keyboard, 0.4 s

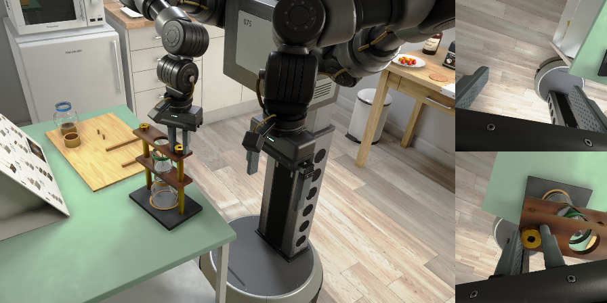R -99 568 831, 0 100 0, -94 0 33, 25. L 104 440 537, 0 100 0, -61 0 80, 110. Base. Camera 820, 3 57 82, 100 -5 0

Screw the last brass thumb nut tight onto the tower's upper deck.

R> z12
